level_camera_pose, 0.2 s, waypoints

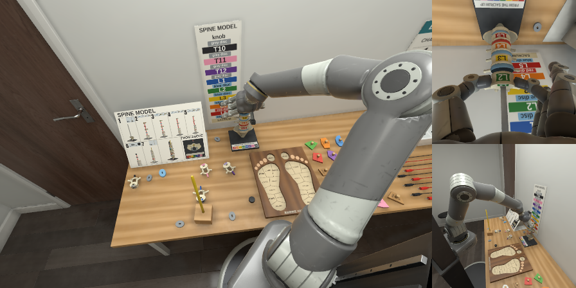R 81 632 723, -11 82 56, -99 -8 -8, 40, tips 0 -35 159, 30 98 175, 0 28 160, -30 101 174. Base. Camera 858, -6 77 63, 100 8 0
R520658431489582556401492492040t500500500i500500500m500500500r500500500 B500500500

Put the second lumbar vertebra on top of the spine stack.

R520660431489582556401492492026t500505498m500492496r500506495
